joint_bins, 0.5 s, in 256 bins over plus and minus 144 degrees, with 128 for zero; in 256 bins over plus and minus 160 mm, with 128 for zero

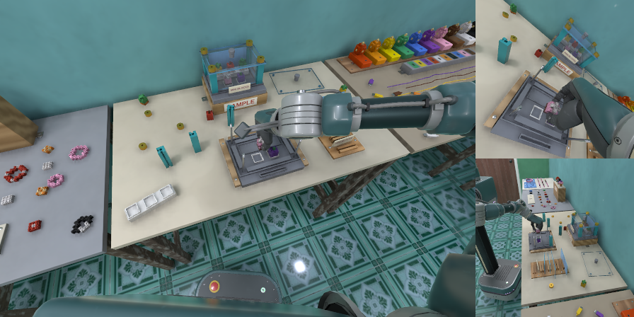R joints 102 45 -113 127 50 -60 78, 476 -46 96, 0 0 -100, 95 32 0, 10, tips 15 29 124, 16 62 125, 7 45 63, -10 42 56, -22 42 51. Torso joints 617. Base. Head 3 57. Camera 123 2 545, 55 3 -84, 6 -100 0

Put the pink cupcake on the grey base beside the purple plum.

124 126 126 127 122 130 130 0 128 128 128 128 128 128 128 128 128 128 128 128 128 128 128 129 128 128 128 128 128
